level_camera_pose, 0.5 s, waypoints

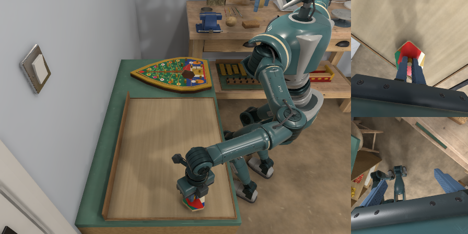R 494 511 1410, 0 100 0, 69 0 72, 110. L 61 750 371, -1 100 0, 86 1 51, 11. Base. Camera 801, 0 71 71, 100 0 0
R623628602500600500569500572110 L515687343499600500586501551011 B500500500

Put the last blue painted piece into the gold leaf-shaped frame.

R624628602 L516677373499600500587501550000
